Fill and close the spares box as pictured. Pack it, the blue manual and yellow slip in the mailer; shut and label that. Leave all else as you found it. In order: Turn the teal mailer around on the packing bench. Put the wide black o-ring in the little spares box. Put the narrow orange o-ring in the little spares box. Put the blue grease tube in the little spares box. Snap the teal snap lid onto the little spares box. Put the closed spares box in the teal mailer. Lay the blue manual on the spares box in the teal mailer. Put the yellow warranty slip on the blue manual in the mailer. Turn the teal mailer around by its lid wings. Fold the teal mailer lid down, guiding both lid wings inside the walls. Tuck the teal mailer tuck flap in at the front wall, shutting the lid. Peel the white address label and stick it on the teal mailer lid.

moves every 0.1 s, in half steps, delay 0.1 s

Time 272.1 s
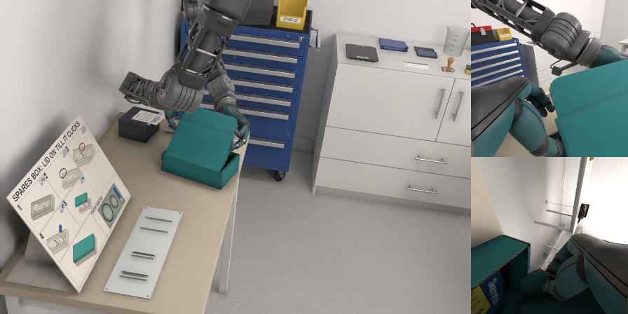C532 R513730634472550418596517478000t512541623i520553625m506553625r490543556e474650747 L472725659547587485452511413049t515486625i524422626m507422625r490460566e478656576

R502532512481500509500 L506522511
R502530510481500508500 L505520507
R499522506489500504500 L505512503
Lt503499500
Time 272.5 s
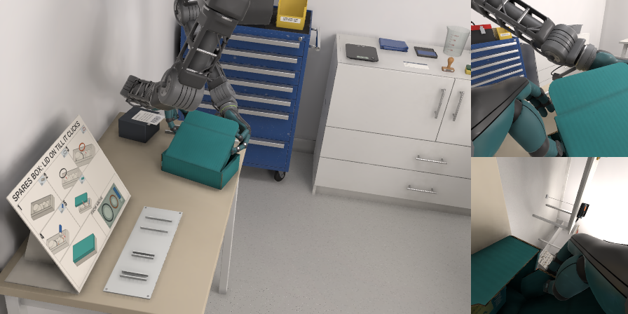C532 R514734636470536412595519475000t512541623i520553625m506553624r490543555e468652741 L473729661548587485452511413050t515487624i524422626m507422625r490460566e478657579

hold
hold
Rt505525488 L489488504
L470476505504498499500t503506501i500493500m500493500
